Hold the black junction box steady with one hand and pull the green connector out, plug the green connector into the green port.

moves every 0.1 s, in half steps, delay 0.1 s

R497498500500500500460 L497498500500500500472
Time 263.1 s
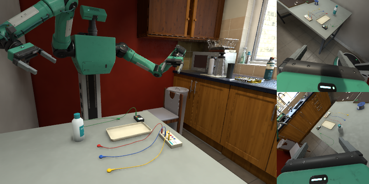C515 R398519421585553498478531408110e401436481 L555533515457563435415497553110e548545625

R504500488499504502460 L493502493500502500500
R514504466497510505460 L488506479500504500500
R528508439496518509460 L482514460497508500500
R539510415494528513466 L476522444497512500500
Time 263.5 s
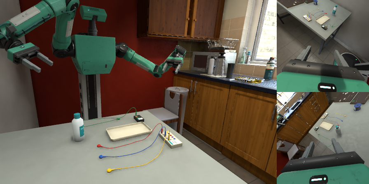C515 R399519418583555494474530408062e402436481 L554534513456563436416497554082e548546623

R546508400491534513500 L472528436497514500500
R547508396490534515500 L470528435499514502500
R546506398488534514500e540534506 L469528436498512503500
R547504399488536514500e538536505 L469526436496512502500
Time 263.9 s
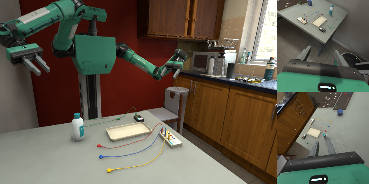C515 R409521397574562474452521415028e411442482 L549540499449561440422497562082e546549609

R547504399489536512500e539542503 L468528438497514500500
R549504400488536514500e538550498 L470528439497514500500
R548504402486536512500e535554495 L471528438497512500500
R548502404485534511500e532558493 L470530439497512500500
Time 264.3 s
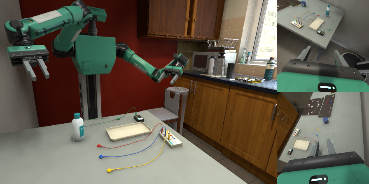C515 R421523372556566450428508431028e419451483 L541548484441559445430497571082e543552596

R550502405485534511500e528566488 L467532440497514500500
R553502405484534513500e523572482 L467530440496514502500
R556504410479532512500e518578478 L467532440496512502500
R561504414476530510500 L467532440497512500500
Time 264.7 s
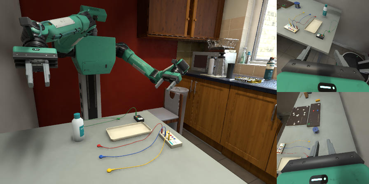C515 R432524351535564432414494450028e424463480 L534555470435557450438498578082e539553582

R566504424473524508500 L466536444497514500500
R568504435468520507500 L465534446497514500500
R572504450462514505500 L462538446499512502500
R575506467460506504500 L464538447497512500500
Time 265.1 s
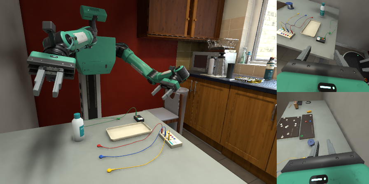C515 R445525337520553417408481466028e426482475 L528563459430556455446498584082e533552569

R576508486462500502500 L460542452497512500500
R578508501463494501500 L460540457497512500500
R577510516464488499500 L463538466497512500500
R575512529467486498500 L469532478497510500500
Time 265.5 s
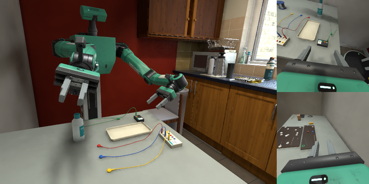C515 R465528332519526405408470473028e426503474 L519573447424554462455499589082e525549556

R573514539472484498500 L476524488
R572512547477482498500 L486512495500502500500
R572510554480478498500 L493504500
R570512557481476499500
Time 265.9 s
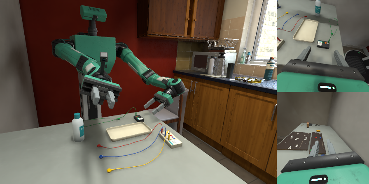C515 R482532339531508405412465468028e425520476 L514578445423553465459500591082e521548551

R570512560484476498500 L497498500
R568514563487476498500
R564512565490474497500
R564510565491472499500
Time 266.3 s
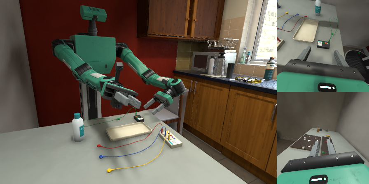C515 R497536349545499411417463458028e421532477 L514578444423553465459500591082e521548550

R560510564493470500500
R549512559496472502500
R544508556499472502500
R537506555502470504500
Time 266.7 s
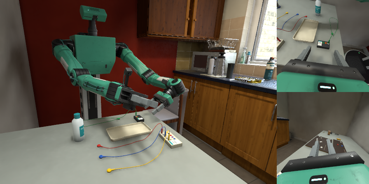C515 R511540361562496422427461444028e415538475 L514578444423553465459500591082e521548550

R527510559505470506500e459506471
R519512567507468507500e462526488
R507516573509466511500e468548504
R495516580512466514500e464558509
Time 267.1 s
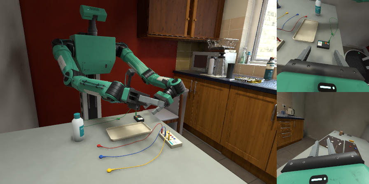C515 R520545374580503440446461426028e408540471 L514578444423553465459500591082e521547550

R483514583514468515500e455552505
R473518586516470516500e450546501
R468522590516470516500e448542500
R462524591516470516500e447536499
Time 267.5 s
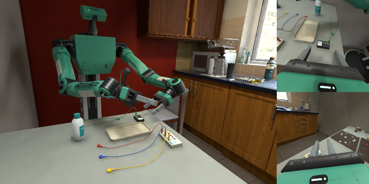C515 R518550389589517458466464413028e399553473 L514578444423553465459500591082e521548550

R458526590517470517500
R451526590516470519500
R445526588516470519500
R438528584517472517500
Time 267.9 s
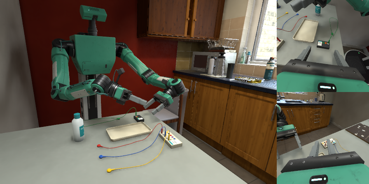C515 R508558412592536484492475403028e386562474 L514578444423553465459500591082e521547550

R432528582519472518500e445516495
R428528577519472518500e445510491
R429526570517472517500
R435522557514476515500
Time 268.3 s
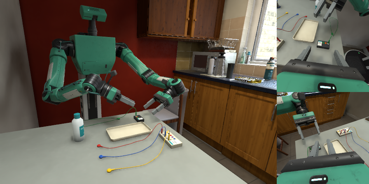C515 R494565429587549507514490402028e373566474 L514578444423553465459500591082e521548550

R445514542511480513500
R461508527509486509500
R475502514505492503500
R488498506502496501500
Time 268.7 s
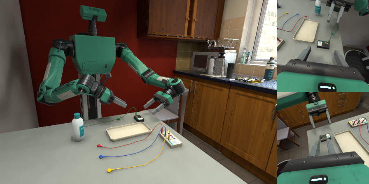C515 R484569438581554522526500404028e365568473 L514578444423553465459500591082e521548550

hold
hold
R499496502
hold
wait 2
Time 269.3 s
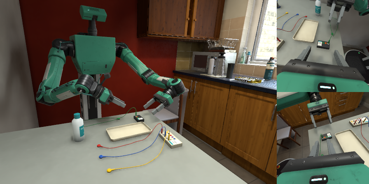C515 R483569438581555523528500404028e364568473 L514578444423553465459500591082e521548550

R498496503 L498496506
hold
hold
hold
R512514511 L487506498
